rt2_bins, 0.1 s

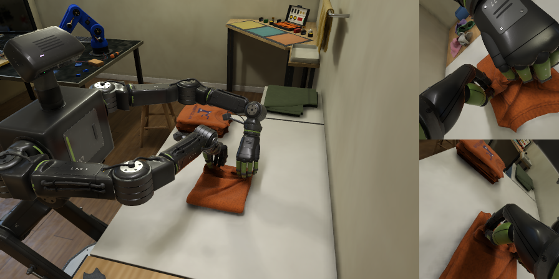R 448 205 56, 0 0 -100, 5 100 0, 0, tips 16 44 122, 20 58 126, 4 56 125, -12 50 122, -28 52 110. L 566 198 55, -1 -1 -100, 5 100 -1, 2, tips 17 -43 122, 21 -61 126, 3 -59 126, -13 -54 122, -28 -55 109. Base. Camera 684 -657 776, -22 80 -56, 97 26 -2

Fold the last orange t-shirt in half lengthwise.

0 128 133 128 128 128 128 255 128 128 128 128 128 128 128 128 128 128 128 128 128 128 128 128 131 128 128 128 128 255 128 128 128 128 128 128 128 128 128 128 128 128 128 128 128 128 128 128
